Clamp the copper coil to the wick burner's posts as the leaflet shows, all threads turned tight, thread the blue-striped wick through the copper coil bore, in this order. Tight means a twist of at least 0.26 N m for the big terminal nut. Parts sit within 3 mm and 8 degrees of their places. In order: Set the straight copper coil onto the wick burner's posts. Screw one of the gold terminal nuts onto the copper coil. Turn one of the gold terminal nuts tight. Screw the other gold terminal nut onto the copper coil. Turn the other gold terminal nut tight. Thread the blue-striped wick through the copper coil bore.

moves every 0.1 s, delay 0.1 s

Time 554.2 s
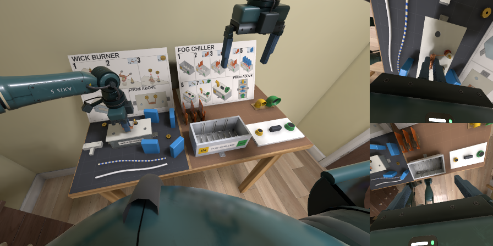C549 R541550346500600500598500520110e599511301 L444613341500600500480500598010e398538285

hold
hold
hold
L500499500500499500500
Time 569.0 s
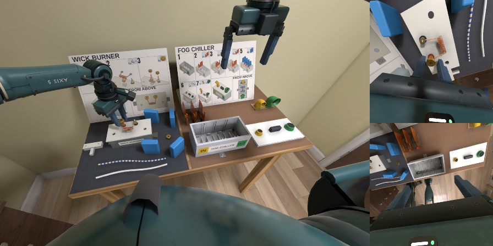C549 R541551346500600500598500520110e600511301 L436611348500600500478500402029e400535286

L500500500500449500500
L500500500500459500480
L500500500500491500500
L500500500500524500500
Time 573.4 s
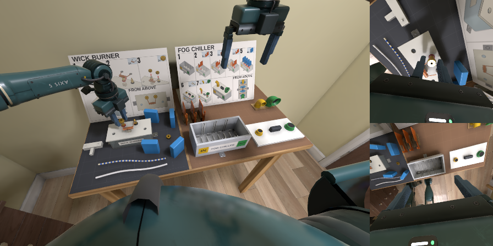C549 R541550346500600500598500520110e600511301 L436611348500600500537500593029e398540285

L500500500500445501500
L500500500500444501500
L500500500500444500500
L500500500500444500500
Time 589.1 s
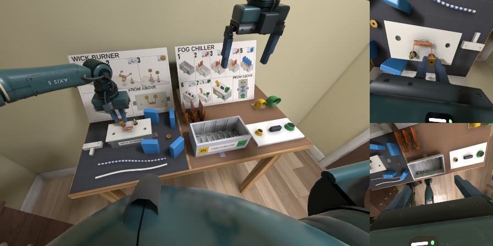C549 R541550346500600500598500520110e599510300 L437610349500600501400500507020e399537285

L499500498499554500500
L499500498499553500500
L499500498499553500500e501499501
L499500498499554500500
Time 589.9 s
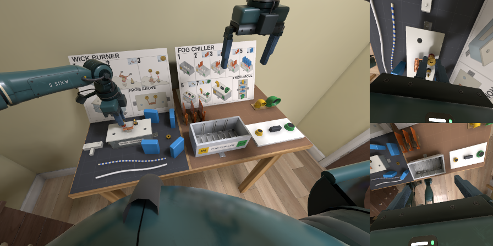C549 R541551346500600500598500520110e600511301 L437611348500600500504500600020e398539285

L499500499499554500500
L499500499499554500500
L499500499500553500500
L499500499500550500500
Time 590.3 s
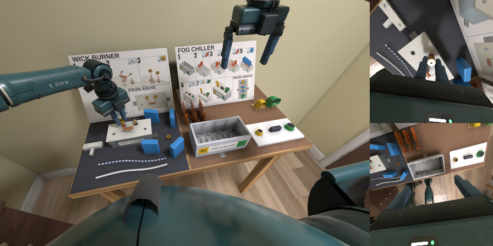C549 R541551346500600500598500520110e600511300 L437611348500600500572500569020e398541285

L499500499500543500500
L499500499500527501500
hold
hold
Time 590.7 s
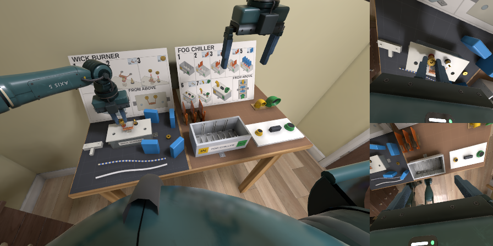C549 R541551346500600500598500520110e599511301 L436611348500600500597500526020e398541285

hold
hold
L499500500500517500500e500497501
L499500500500533500500
L499500499499541500500
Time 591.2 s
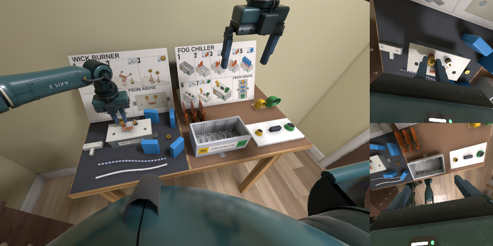C549 R541550346500600500598500520110e599511301 L436610348500600501599500511020e398540285

L499500499499539500500
L499500500500525500500
L500500501501510500500
hold
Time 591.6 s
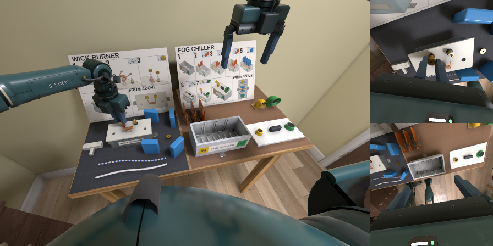C549 R541550346500600500598500520110e599511301 L436610348500600500595500468020e398541285

L500500500500501500500
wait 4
L500501500
hold
hold
L500501500500500500512
hold
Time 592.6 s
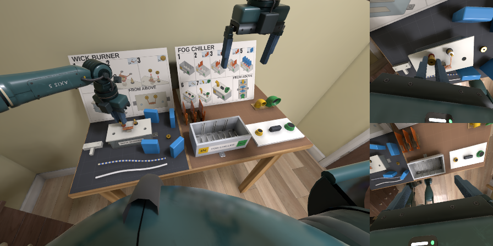C549 R541550346500600500598500520110e599511301 L436610348500600500595500467019e398541285

hold
hold
L500498500
L500495500500499500500
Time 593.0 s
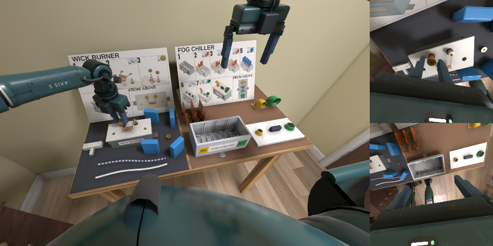C549 R541550346500600500598500520110e599511301 L436611348500600500595500467031e398541285

L500490501500493500500
L500486500500485500500
L501483500500474500503
L503482500500464500500
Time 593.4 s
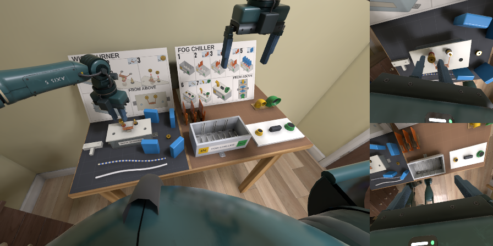C549 R541550346500600500598500520110e599511301 L436605348500600500599500488033e398538285

L507486500500457500500
L511490499500453500500e505490503
L515495499500451500500
L518498498500451500500
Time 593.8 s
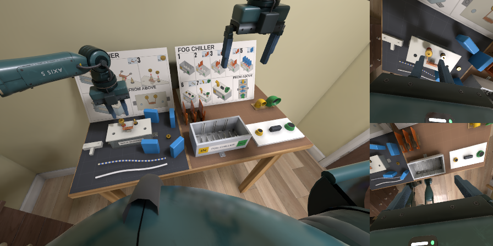C549 R541550346500600500598500520110e599510301 L440600348500600500590500543034e399535285

L520500498499451500500
L520501498499451500500
L520501498500450500500
L520501498500450500500
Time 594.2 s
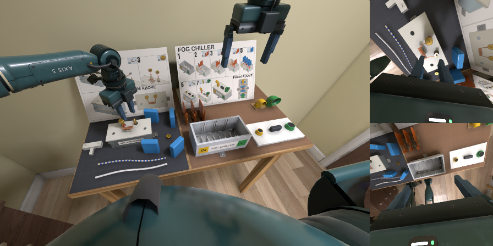C549 R541550346500600500598500520110e599510301 L448600347500600500541500591034e402534288

L520500498500451501500
L520500499500451501500
L520500498500451500500e512494506
L520501498500450500500
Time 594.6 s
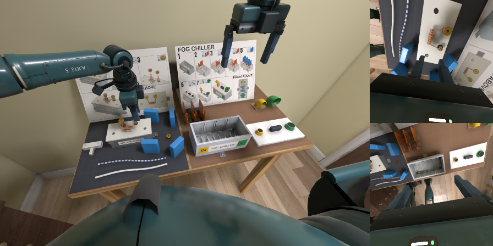C549 R541550346500600500598500520110e599510301 L457601346500600500463500593034e408533291

L520500498500451500500
L520501499501451500500
L520500499501451500500
L520501498500450500500
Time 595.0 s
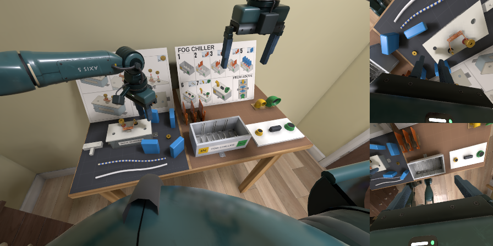C549 R541550346500600500598500520110e599511301 L464601346500600500416500554034e412532292

L520500498500450500500
L520500498500451500500
L520500498500451500500e517493505
L520501498500451500500
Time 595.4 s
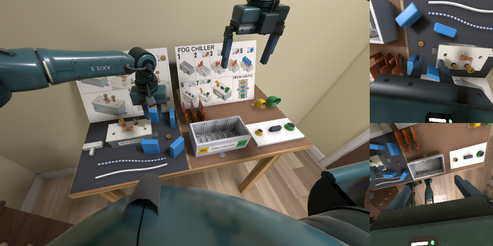C549 R541550346500600500598500520110e599511301 L473601344500600500401500487034e418531295

L519503499500452500500
L518507498500456500500
L515515499500464500500
L511525499500473500500
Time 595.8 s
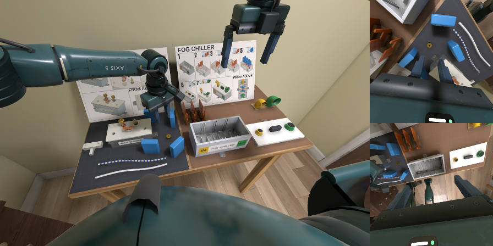C549 R541550346500600500598500520110e599510301 L481603344500600500430500429034e425529296

L506533499500483500500
L502535499
L500529500500498500500
L500519500
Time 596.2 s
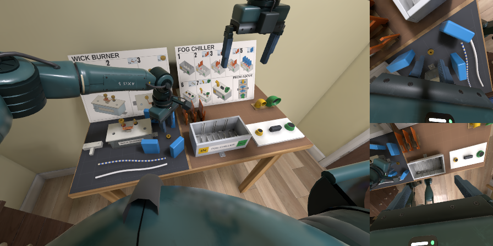C549 R541550346500600500598500520110e599510301 L483617343500600500446500416034e429535298

L500510500
hold
hold
hold
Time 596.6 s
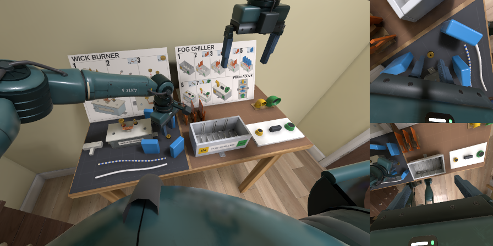C549 R541550346500600500598500520110e599510301 L483620343500600500446500416034e430538298

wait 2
L500504501
L500510501
L500517501
L500521501
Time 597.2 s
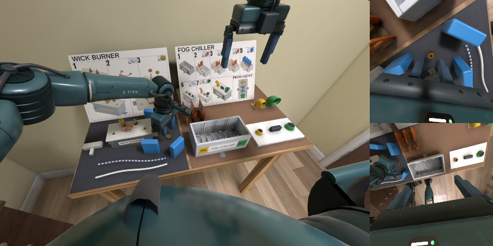C549 R541550346500600500598500520110e599510301 L483623344500600500446500416034e430539298

L500521501
L500518500
L500511501
L500506500
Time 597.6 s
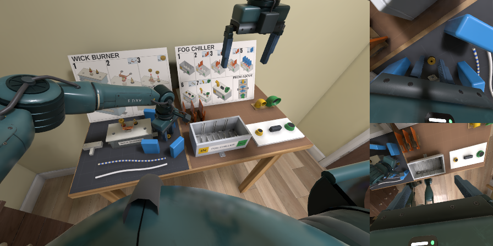C549 R541550346500600500598500520110e599510301 L483631344500600500446500416034e432545298

hold
L500501500
L499500500500500500475
hold
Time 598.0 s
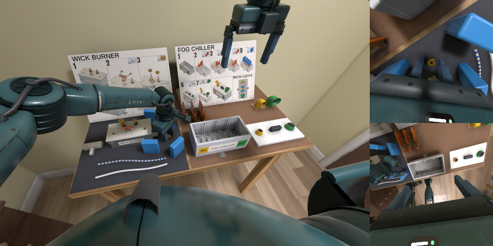C549 R541550346500600500598500520110e599510301 L483632344500600500446500416032e432546298

L500500500
hold
hold
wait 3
L500497500
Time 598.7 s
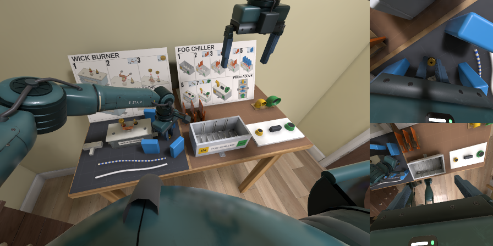C549 R541550346500600500598500520110e599510301 L483632344500600500446500416020e432546298

L500493500500499500500
L500484500500495500500
L500475500500491500500
L500464500500486500500
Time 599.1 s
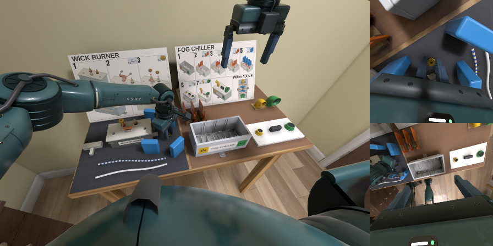C549 R541550346500600500598500520110e599510301 L483626344500600500452500412020e431542298

L499456501500481500500
L496453501500477500500
L491456502499476500500
L482465504499476500500
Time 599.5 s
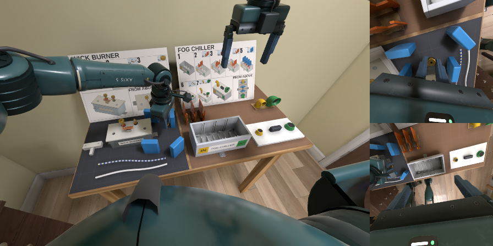C549 R541550346500600500598500520110e599510301 L482610344500600501476501403020e428533297

L471474506500476500500
L460484508500476500500
L453491509500476500500
L452496509499477500500e477494491
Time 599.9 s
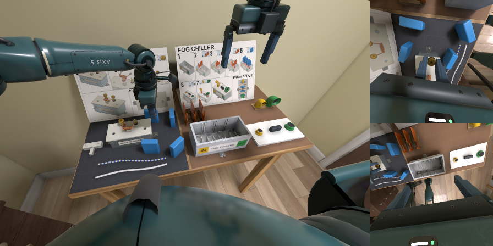C549 R541550346500600500598500520110e599510301 L469600347500600500511500401020e420526295

L456498509500479500500
L466501507500483501500
L476504505500488501500
L486506503500494500500
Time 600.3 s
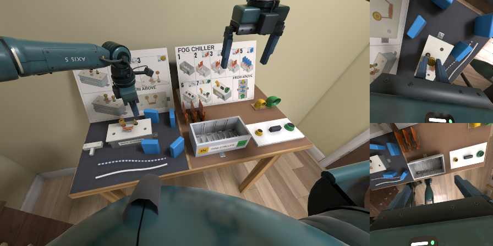C549 R541550346500600500598500520110e600511301 L451600351500600500539500408020e411525291

L494506501500497500500
L499504500
hold
hold
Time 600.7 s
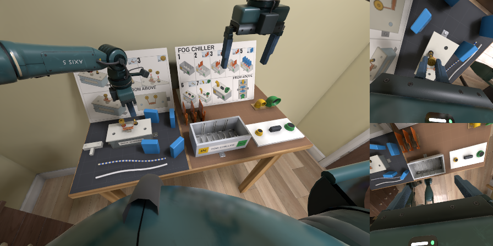C549 R541550346500600500598500520110e600511301 L450602351500600500542500409020e410526291

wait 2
L499504500
L498509500
L497514499
L498516499
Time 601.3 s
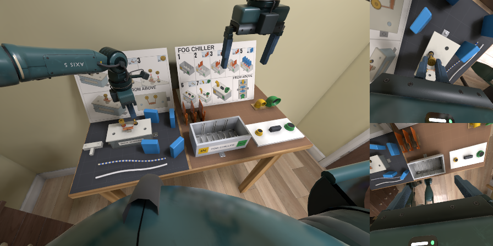C549 R541550346500600500598500520110e600511301 L449605351500600500542500409020e410527291

L499515499
L500511500
L500507500
L500505500
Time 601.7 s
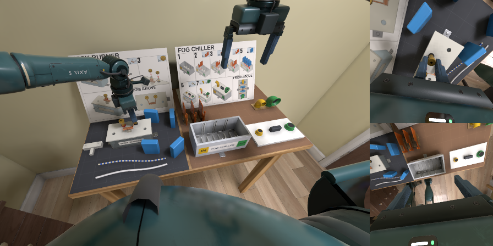C549 R541550346500600500598500520110e600511301 L449610351500600500542500409020e410530291

hold
hold
hold
L500502500500518500500
L500502500500537500500
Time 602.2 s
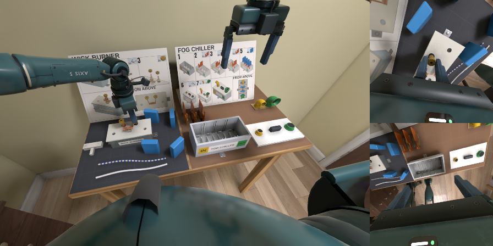C549 R541550346500600500598500520110e600511301 L449610351500600500534500406020e410530292

L500502500500550500500
L501502500500554499500
L501502500500556499500
L501502500500557500500
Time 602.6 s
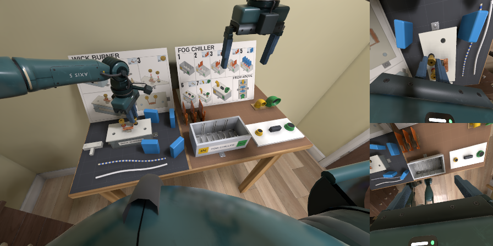C549 R541550346500600500598500520110e600511301 L449610351500600500462500408020e409533291

L500502500500558500500
L500502500500558499500
L500502499500557500500
L500502499500557500500
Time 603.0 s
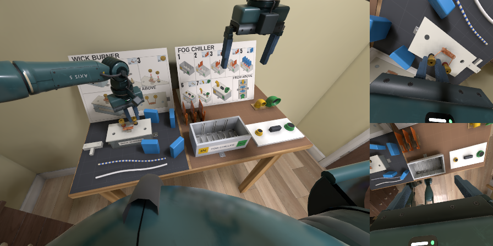C549 R541550346500600500598500520110e600511301 L449610351500600500406500465020e408535291

L500502499499557500500e501502501
L500502499499557500500
L500502499499557500500
L500502499500558500500
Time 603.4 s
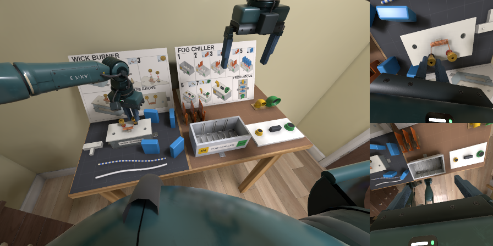C549 R541550346500600500598500520110e599511301 L449610351500600500406500534020e408535291

L500502499500558500500
L500502499499557500500
L500502499499557500500
L500502499499557500500
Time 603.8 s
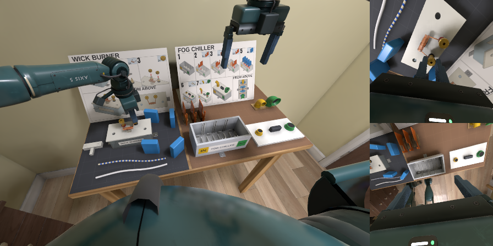C549 R541550346500600500598500520110e600511301 L449610351500600501470499595020e407538291

L500502499499557500500
L500502500499557500500
L500502500499558500500e500501499
L500502500499558500500
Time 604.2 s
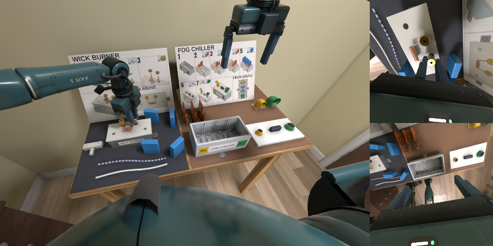C549 R541550346500600500598500520110e600511301 L449610351500600500548500588020e407539291

L500502500499557500500
L500502500500557499500
L500502500500557499500
L500502500500556500500
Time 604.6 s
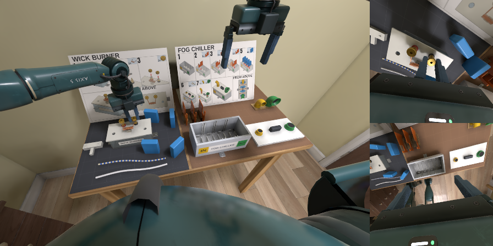C549 R541550346500600500598500520110e600511301 L449610351500600500597500525020e407540290

L500502500500553500500
L500502500499546500500
L500502500500528500500
L500502500500511500500
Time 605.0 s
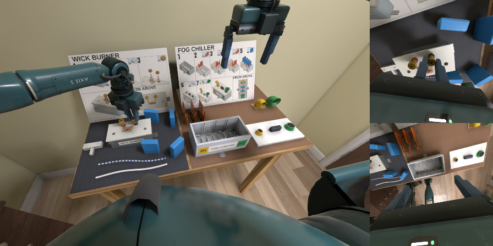C549 R541550346500600500598500520110e600511301 L449610351500600500594500467020e407541290

hold
hold
L500502500500483500510e501497501
L500502500500464500509
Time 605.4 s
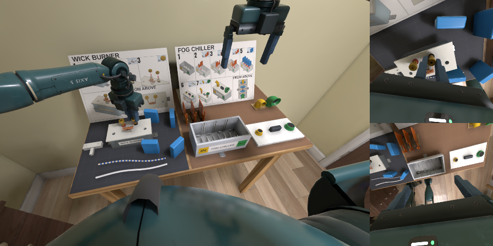C549 R541550346500600500598500520110e600511301 L449610351500600500594500465020e406541290

L500501500500452500500
L500500500500447500500
L500500500500445500500
L500500500500444500500
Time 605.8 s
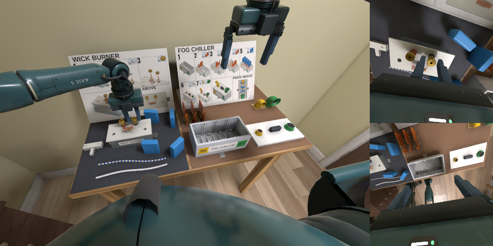C549 R541551346500600500598500520110e600511301 L449611351500600500594500533030e407540290

L500500500500444500500
Re500500499 L500499500500444500500e501495501
L500500500500444500500
L500499500500444500500
